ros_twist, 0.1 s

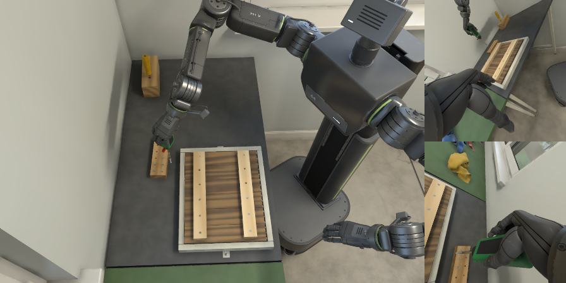R 607 -200 1042, 9 -19 -98, 91 41 0, 37, tips 4 0 103, 20 47 107, 2 52 108, -13 54 103, -30 48 93. L 332 342 1018, 0 0 -100, -50 87 0, 81, tips 13 10 103, 18 -89 104, 3 -90 105, -11 -90 102, -24 -88 86. Base. Camera 808 406 1993, -29 -46 -84, -85 53 0

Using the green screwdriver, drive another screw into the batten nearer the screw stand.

right_twist: {linear: {x: -0.085, y: 0.221, z: 0.002}, angular: {x: 0.00, y: 0.00, z: 0.00}}
right_gripper: {position: 0.021}
right_thumb: {thumb_x: 0.000, thumb_y: 0.000, thumb_z: 0.000}
right_index: {index_x: 0.000, index_y: 0.000, index_z: 0.000}
right_middle: {middle_x: 0.000, middle_y: 0.000, middle_z: 0.000}
right_ring: {ring_x: 0.000, ring_y: 0.000, ring_z: 0.000}
right_little: {little_x: 0.000, little_y: 0.000, little_z: 0.000}
left_twist: {linear: {x: 0.000, y: 0.000, z: 0.000}, angular: {x: 0.00, y: 0.00, z: 0.00}}
left_gripper: {position: 0.081}
left_thumb: {thumb_x: 0.000, thumb_y: 0.000, thumb_z: 0.000}
left_index: {index_x: 0.000, index_y: 0.000, index_z: 0.000}
left_middle: {middle_x: 0.000, middle_y: 0.000, middle_z: 0.000}
left_ring: {ring_x: 0.000, ring_y: 0.000, ring_z: 0.000}
left_little: {little_x: 0.000, little_y: 0.000, little_z: 0.000}
cmd_vel: {linear: {x: 0.000, y: 0.000}, angular: {z: 0.00}}
